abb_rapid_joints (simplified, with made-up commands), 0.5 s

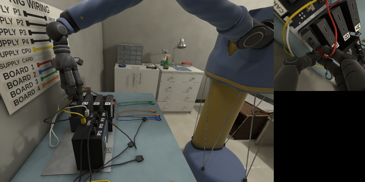R joints 153 67 100 53 65 51 96, 287 -1134 976, 28 20 -94, 57 75 33, 0, tips 0 -6 175, 15 13 180, -15 3 177. Torso joints 685. Base. Camera 787 -902 1231, -91 9 -41, 7 100 7
MoveAbsJ [152.6,66.6,100.4,52.6,65.1,51.4,96.1], v10, fine, tool0;
g_MoveTo 0.0;
Set_thumb [0.0,-6.0,175.0];
Set_index [15.2,13.2,179.7];
Set_middle [-15.2,2.9,176.6];
Set_torso [685.4];
Set_base [0.0,0.0,0.0];

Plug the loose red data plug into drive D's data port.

MoveAbsJ [153.0,67.4,100.8,51.8,65.0,52.0,96.2], v10, fine, tool0;
g_MoveTo 0.1;
Set_thumb [0.0,19.8,159.6];
Set_index [15.2,-14.8,165.6];
Set_middle [-15.2,-15.6,166.1];
